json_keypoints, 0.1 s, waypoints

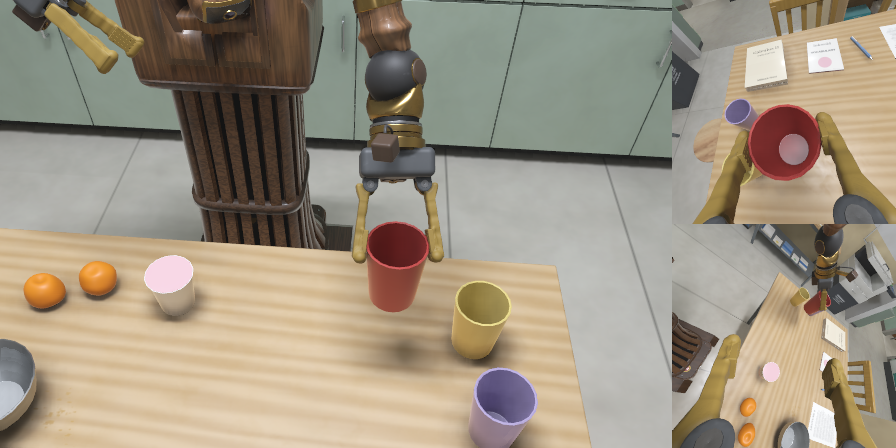R 404 -40 363, 18 75 -64, 92 10 38, 100. L 585 327 223, 73 8 -68, 11 -99 1, 76. Camera 1069 298 785, -68 -6 -73, -9 100 0
{"right": {"points": [381.9, -130.4, 439.4, 348.6, -46.6, 340.0, 458.7, -34.3, 386.0]}, "left": {"points": [497.3, 317.9, 304.4, 590.3, 279.6, 223.4, 579.7, 374.5, 222.6]}}

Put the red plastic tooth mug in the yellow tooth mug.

{"right": {"points": [382.2, -130.2, 439.8, 349.1, -46.4, 340.3, 459.2, -34.1, 386.4]}, "left": {"points": [486.9, 379.6, 303.9, 582.6, 356.6, 222.4, 562.9, 442.2, 222.5]}}
